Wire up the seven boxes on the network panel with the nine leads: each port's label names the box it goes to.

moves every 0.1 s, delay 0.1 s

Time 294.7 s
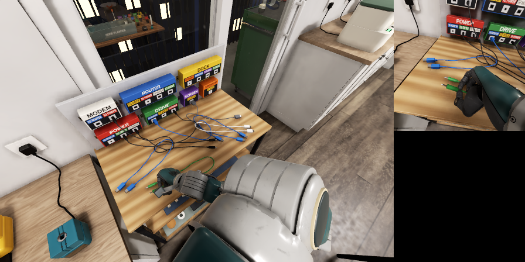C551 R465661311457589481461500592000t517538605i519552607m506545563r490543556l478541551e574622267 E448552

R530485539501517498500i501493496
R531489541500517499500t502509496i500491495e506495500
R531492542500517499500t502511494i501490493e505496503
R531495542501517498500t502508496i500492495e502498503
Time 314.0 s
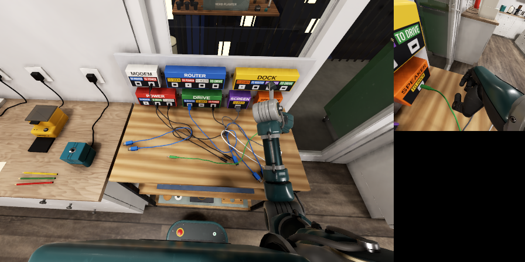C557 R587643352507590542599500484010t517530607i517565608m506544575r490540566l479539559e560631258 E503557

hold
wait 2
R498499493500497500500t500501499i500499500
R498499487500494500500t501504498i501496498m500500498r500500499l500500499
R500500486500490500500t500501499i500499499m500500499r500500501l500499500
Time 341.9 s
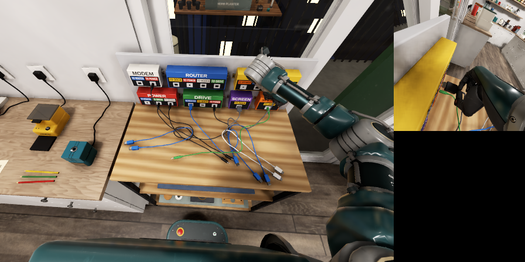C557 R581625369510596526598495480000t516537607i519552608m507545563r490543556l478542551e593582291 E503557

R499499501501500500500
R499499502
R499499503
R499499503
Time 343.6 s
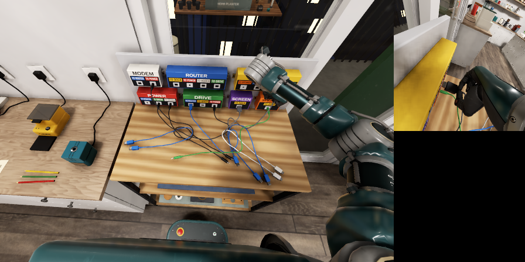C557 R581625369510596526598495480000t516538607i519552608m507545563r490543556l478542551e594582291 E503557

Rr500500499
hold
hold
hold
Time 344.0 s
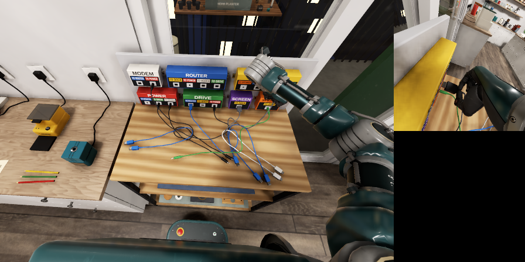C557 R581625369510596526598495480000t516537607i519552609m507546562r490543555l478542550e594582291 E503557

R499499499499500499500
hold
R499500501500500499500
R499500502
R499499502
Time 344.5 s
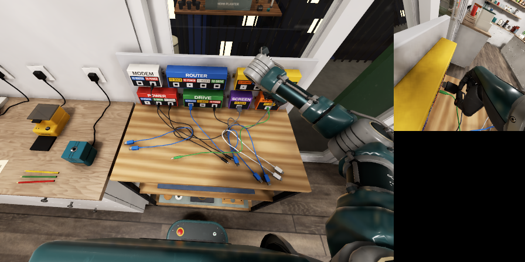C557 R581625369511596525598494480000t516537607i519552609m507546562r490543555l478542550e593582292 E503557

R499499502
R499499503
R499499503t502510494i502491493l500499501
Rt503512493i503489492
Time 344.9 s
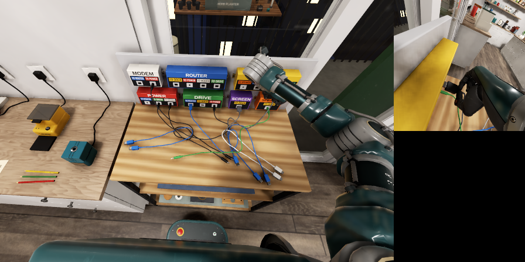C557 R581625370512596525598494480000t516538607i519552609m507546562r490543555l478542550e592582293 E503557

R499499499t504514492i503487491
hold
Rt503514492
hold
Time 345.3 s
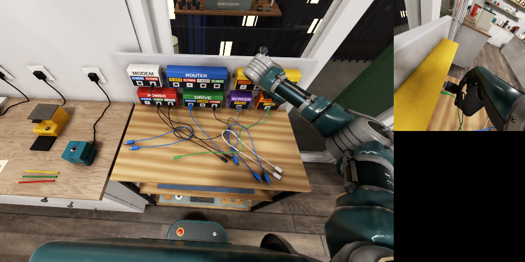C557 R581625370512596526598494480000t516538607i519552609m507546562r490543555l478541551e592582292 E503557

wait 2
R499499497t503515491i503486490
R499499495t504517490i504484489
R499499495t503515491i503486490
Rt503510494i502490493l501501500
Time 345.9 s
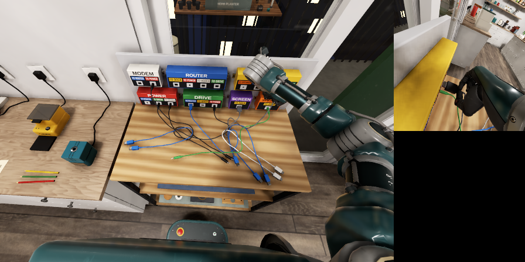C557 R581625369511596526598494480000t516538607i519552609m507546562r490543555l478541551e593582291 E503557

Rt503508496i502492495
hold
hold
hold
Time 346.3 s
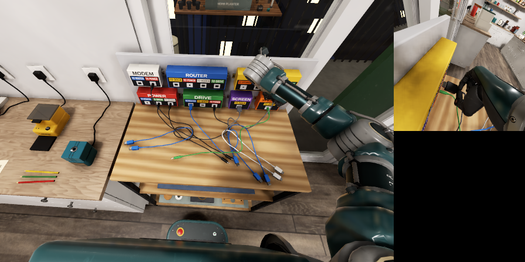C557 R581625369512596526598494480000t516537607i519552609m507546562r490543555l478542551e593582291 E503557

R499498499
R499497499501499499500
hold
R499498498
hold
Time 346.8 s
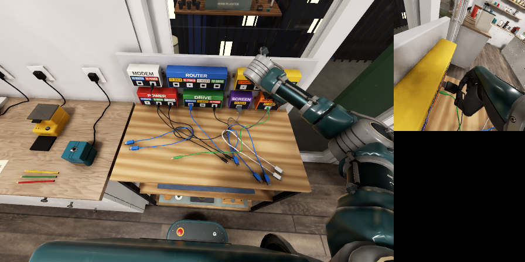C557 R581624369512596526598493480000t516537607i519552609m507546562r490543555l478542551e594582291 E503557

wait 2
R498499499
R497499500499500501500
R497499501
R498499501
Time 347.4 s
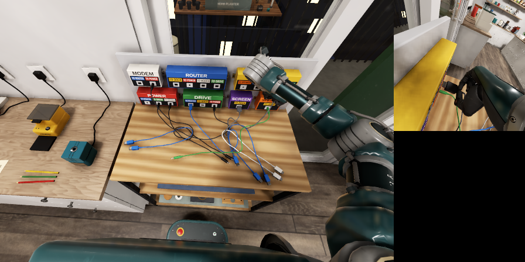C557 R580624369511596526598494480000t516537607i519552609m507546562r490543555l478542551e593582291 E503557

R499499501
R499499502
R499499503
R499499503t502509495i502491494
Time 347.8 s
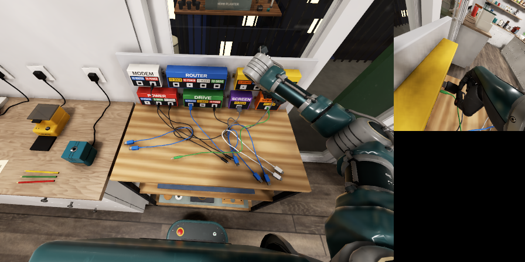C557 R580625370511596525598494480000t516538607i519552609m507546562r490543555l478542551e592582292 E503557

R499499499500500500500t503512493i503489492
hold
Ri503488492
hold
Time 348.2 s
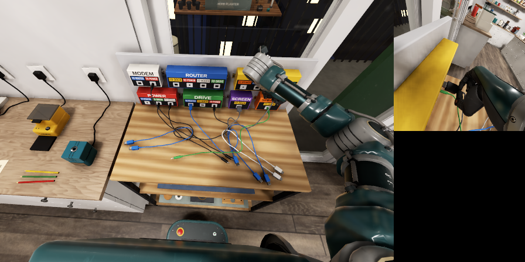C557 R580625370511596525598494480000t516538607i519552609m507546562r490543555l478542551e592582292 E503557

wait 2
Rt503513493
Rt503515491i503486490
Rt504516490
R499499498t504517490i504484489
R499498496501500500500
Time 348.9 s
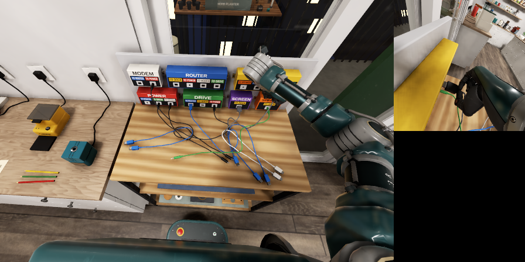C557 R580624370511596525598494480000t516538607i519552609m507546562r490543555l478542551e593582292 E503557

R499499495t503515491i503486490
R499499496t503511494i502490493
Rt503509496i502492495
hold
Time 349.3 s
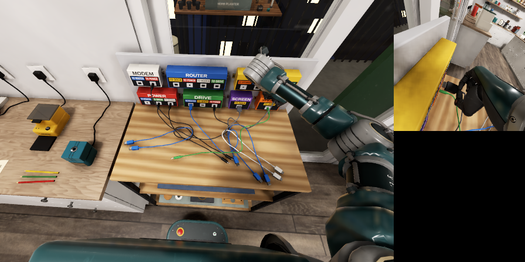C557 R580624368511596526598494480000t516538607i519552609m507546562r490543555l478542551e593582291 E503557

Rt502509495
hold
hold
hold
R500499499499500499500
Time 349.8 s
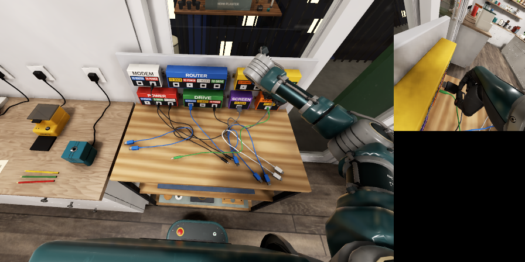C557 R580624368511596526598494480000t516537607i519552609m507546562r490543555l478542551e593582291 E503557

R500499500
R499499501
R499499502
R500499502
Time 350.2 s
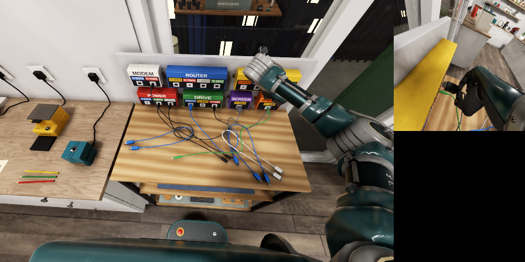C557 R580624369512596525598493480000t516537607i519552609m507546562r490543555l478542551e593582292 E503557

R500499502
R499499503
R499499503t503510494i502490493
R499499499t503512493i502489492
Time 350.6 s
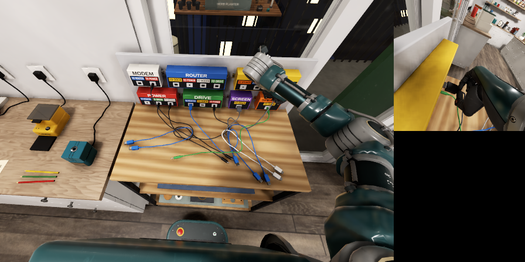C557 R581624370512596525598493480000t515538607i519552609m507546562r490543555l478542551e592582293 E503557

Ri503488492
Ri502488492
hold
hold
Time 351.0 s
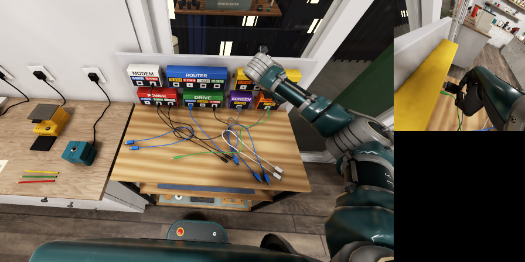C557 R581624370512596525598493480000t515538607i519552609m507546562r490543555l478542551e592582292 E503557

hold
R498499497t504514492i503487491
R498499495t504515491i503486490
R499499495
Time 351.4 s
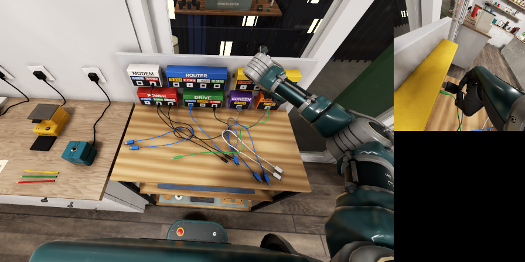C557 R580624369512596525598493481000t515538607i519552609m507546562r490543555l478542551e593582292 E503557

Rt503510495i502491494
R499499498t503508496i502492495
hold
hold
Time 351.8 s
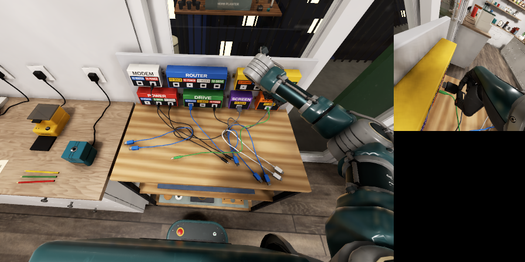C557 R581624368512596525598493480000t516538607i519552609m507546562r490543555l478542551e593582291 E503557

R500501499501500499500
R501502499
R501502498
hold
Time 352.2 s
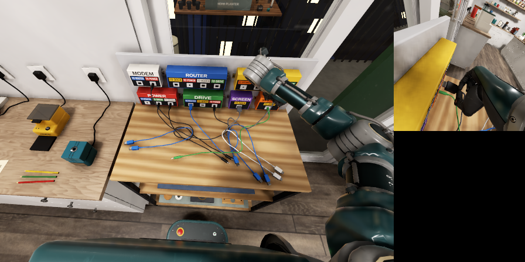C557 R581625368512596526598493480000t516537607i519552609m507546562r490543555l478542551e593583291 E503557

R499500499
hold
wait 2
R498499499500500498500
R498499500500500496500
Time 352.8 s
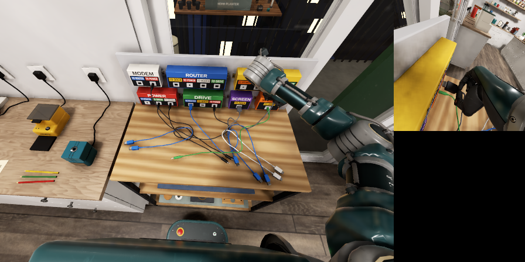C557 R581625368513596525598492480000t516537607i519552609m507546562r490543555l478542551e593583291 E503557

R498499501
R498499502500500498500
R499499502
R499499502500500500500
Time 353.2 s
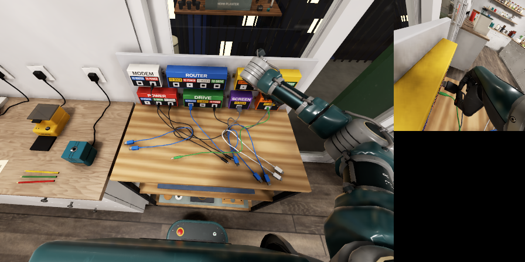C557 R581625369517595525597488480000t516537607i519552609m507546562r490543555l478542551e592583292 E503557

R499499502
R499499503
R499498503t502510494i502490493
Rt503512493i503489492
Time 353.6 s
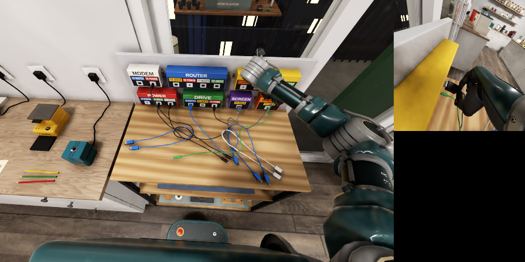C557 R581626370516595525597489480000t516538607i519552609m507546562r490543555l478542551e591583293 E503557

R499499499t504514492i503487490
hold
hold
hold
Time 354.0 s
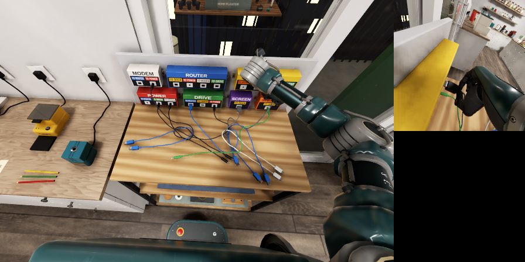C557 R581626370516595525597489481000t516538607i519552609m507546562r490543555l478542551e591583293 E503557

hold
hold
R499498497t503515491i503486489
R499498495t504517490i504484488
Rt503515491i503486490
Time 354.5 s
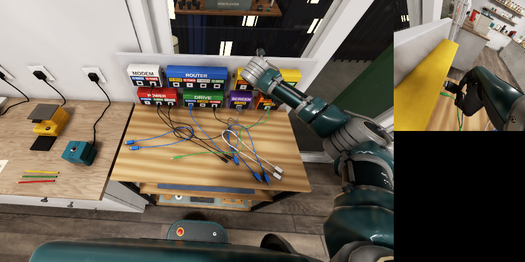C557 R581625369516595525597489480000t516538607i519552609m507546562r490543555l478542551e592583292 E503557

R499499497t503511494i502490493
Rt503508495i502492494
hold
hold
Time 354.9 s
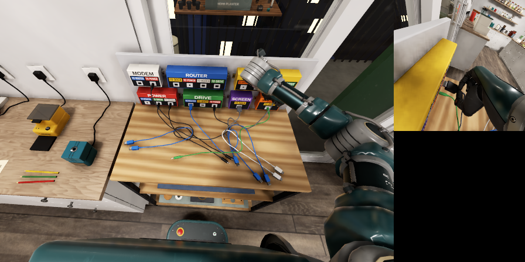C557 R581625369516595525597489480000t517537607i519552609m507546562r490543555l478542551e592583292 E503557

Rt502509496
hold
hold
hold
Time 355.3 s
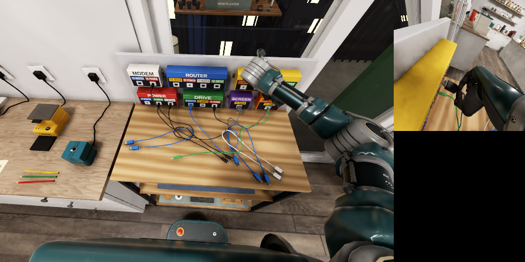C557 R581625369516595525597489480000t517537607i519552609m507546562r490543555l478542551e592583292 E503557

R500498498497497498500
R500497497494494496500
R499497498494494496500
R499498498495496497500
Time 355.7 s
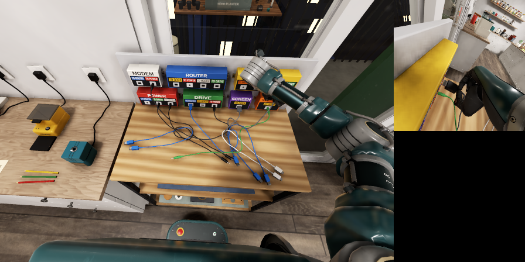C557 R581625368518596521598484487000t517537607i519552609m507546562r490543555l478542551e592582292 E503557

R499498498
hold
hold
hold
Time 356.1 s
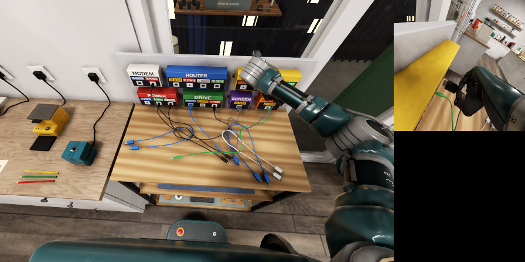C557 R581624368519596518598482489000t517537607i519552609m507546562r490543555l478542551e592582293 E503557

R499499500
R499498501
R499498502
R499498502
R499499501
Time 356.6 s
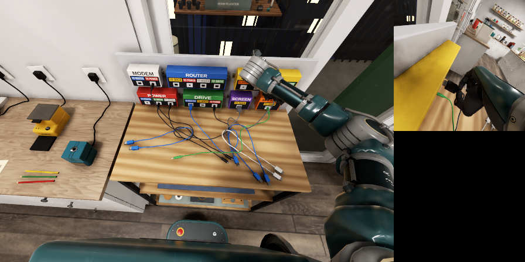C557 R582624369519596518598482489000t517537607i519552609m507546562r490543555l478542551e592581293 E503557

R499499501
R499499501
R499498502
R499498502t502510495i502490494
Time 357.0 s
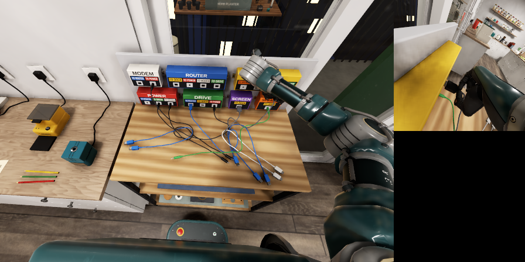C557 R582624370519597518598482489000t516537607i519552609m507546562r490543555l478542551e591581294 E503557

R499499499t503512494i503489493
Rt503513493i503488492
hold
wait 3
R498498500503499500500t503514492i503487491
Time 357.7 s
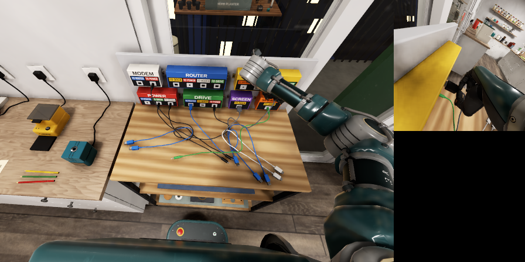C557 R582624369519596518598482489000t516538607i519552609m507546562r490543555l478542551e591581294 E503557

R498497500507499499500t503516491i503485490
R499496500508499499500t504517489i504484488
R499497501508498499500
R498496502508498499500t504517489
